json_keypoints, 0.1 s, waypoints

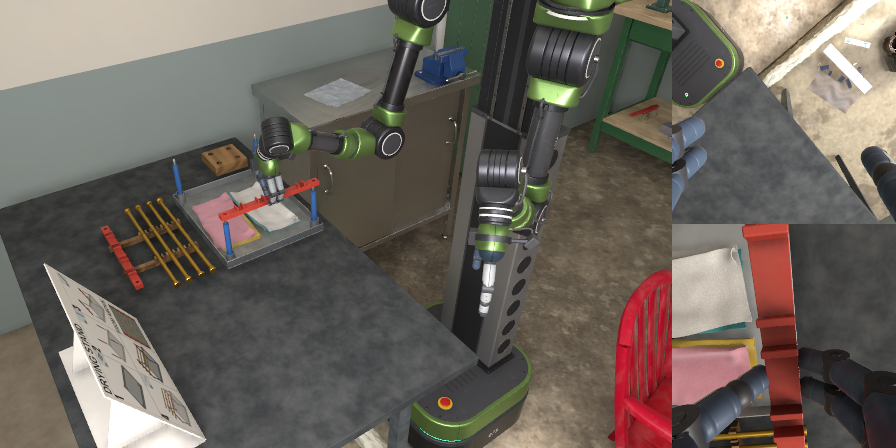R 502 -303 977, -1 0 -100, 2 100 0, 16, tips 0 -17 145, 12 16 146, -12 16 146. L 404 374 1107, 0 0 -100, 71 71 0, 113, tips 0 66 146, 12 -64 146, -12 -64 147. Base. Camera 1140 914 1918, -46 -65 -61, -82 58 0
{"right": {"points": [504.1, -303.5, 1096.7, 502.0, -321.2, 976.7, 502.8, -284.8, 976.8], "thumb": [0.0, -17.3, 145.1], "index": [11.5, 16.1, 146.2], "middle": [-11.5, 16.3, 145.8]}, "left": {"points": [403.9, 373.6, 1227.3, 450.8, 420.8, 1107.4, 356.8, 327.2, 1107.2], "thumb": [0.0, 65.7, 145.7], "index": [11.5, -64.0, 146.4], "middle": [-11.5, -64.0, 146.8]}, "base": [0.0, 0.0, 0.000]}

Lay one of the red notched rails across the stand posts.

{"right": {"points": [503.1, -303.2, 1093.6, 502.4, -314.2, 973.6, 502.8, -292.1, 973.6], "thumb": [0.0, -2.3, 139.4], "index": [11.5, 1.1, 140.2], "middle": [-11.5, 2.4, 140.2]}, "left": {"points": [403.3, 373.9, 1227.3, 451.0, 420.2, 1107.4, 357.0, 326.7, 1107.3], "thumb": [0.0, 64.7, 145.8], "index": [11.5, -63.6, 147.2], "middle": [-11.5, -64.5, 146.7]}, "base": [-0.3, 0.5, 0.000]}
